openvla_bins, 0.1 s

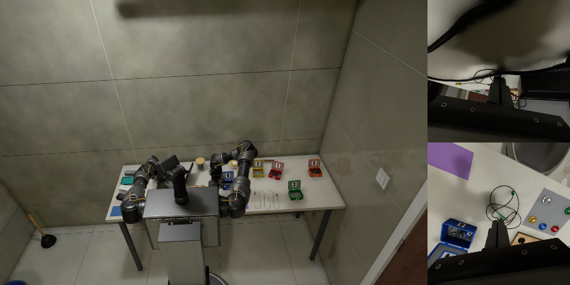R 23 344 1905, 3 77 63, -80 40 -45, 1. L -326 332 2031, 63 75 19, 54 -60 59, 2. Base. Camera 2318, -4 -79 -61

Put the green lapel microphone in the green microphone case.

134 132 134 126 128 128 0 128 128 128 128 128 128 8 128 128 128
